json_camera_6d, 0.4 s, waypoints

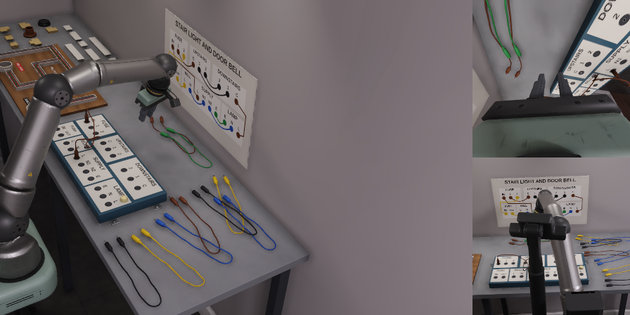R -299 -139 1889, -36 62 70, -58 44 -69, 26. Base. Camera 1168, 9 -80 -59
{"arm": {"position": [-0.299, -0.139, 1.889], "rotation": [0.733, 0.651, -0.197, -0.575, 0.440, -0.689], "gripper": 0.026}, "base": [0.000, 0.000, 0.000]}

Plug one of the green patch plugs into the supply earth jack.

{"arm": {"position": [-0.232, -0.130, 1.940], "rotation": [0.465, 0.885, 0.015, -0.696, 0.376, -0.611], "gripper": 0.026}, "base": [0.000, 0.000, 0.000]}
